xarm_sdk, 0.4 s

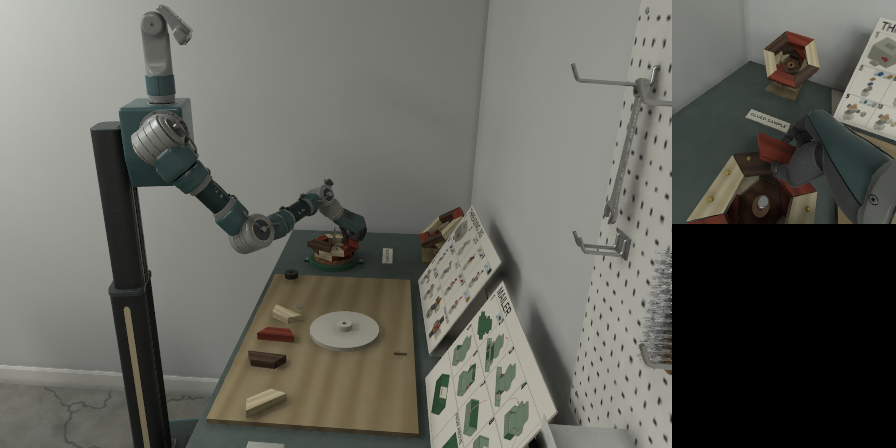R 609 171 957, 9 41 -91, 98 -21 0, 16, tips 15 26 124, 15 69 125, 7 44 63, -10 42 56, -22 41 51. Base. Camera 335 -1541 1648, 12 93 -35, 99 -12 0
arm.set_servo_cartesian([608.5, 171.1, 956.6, -179.9, -25.1, 77.7])
arm.set_gripper_position(142)
arm.move_thumb(15.3, 25.9, 124.0)
arm.move_index(14.7, 69.4, 125.0)
arm.move_middle(6.6, 44.4, 62.8)
arm.move_ring(-9.7, 42.1, 56.2)
arm.move_little(-21.5, 41.0, 51.4)
base.move(0.0, 0.0, 0.0)

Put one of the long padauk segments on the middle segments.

arm.set_servo_cartesian([608.1, 171.3, 952.2, -179.9, -25.1, 77.6])
arm.set_gripper_position(8)
arm.move_thumb(16.3, 40.6, 120.1)
arm.move_index(16.9, 54.6, 121.1)
arm.move_middle(6.6, 44.5, 62.8)
arm.move_ring(-9.8, 42.3, 55.8)
arm.move_little(-21.2, 41.0, 51.4)
base.move(0.0, 0.1, 0.0)
